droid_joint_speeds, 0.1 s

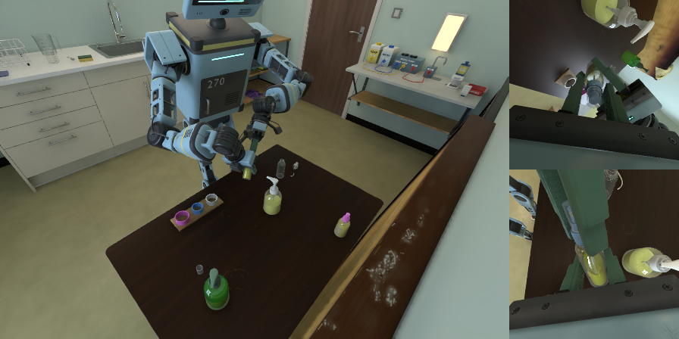R joints 64 29 -31 81 -106 99 -87, 543 -195 950, -4 51 -86, 89 41 21, 30. L joints 90 6 -86 87 50 -49 -39, 522 -171 992, 42 -62 -66, 60 -36 71, 31. Torso joints 479. Base. Camera 1074 -636 1545, -57 50 -65, 63 77 4

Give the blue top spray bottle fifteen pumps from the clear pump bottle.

[0.00, 0.00, 0.00, 0.00, 0.00, 0.00, 0.00, 0.81, -0.44, -0.09, 0.53, 0.00, -0.27, -0.34, 1.54, 0.71, 0.000, 0.000, 0.000, 0.00]
